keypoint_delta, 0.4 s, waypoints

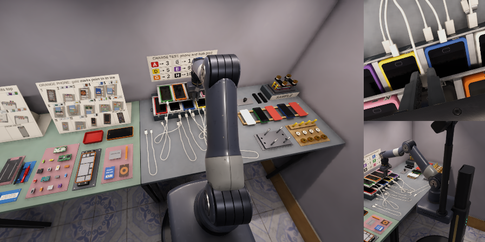R 86 617 654, 0 100 -1, -98 0 -19, 11. Base. Head -11 52. Camera 735, 0 79 61, 100 0 0

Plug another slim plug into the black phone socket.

R498500510489500500511500504 B500500500 E500500
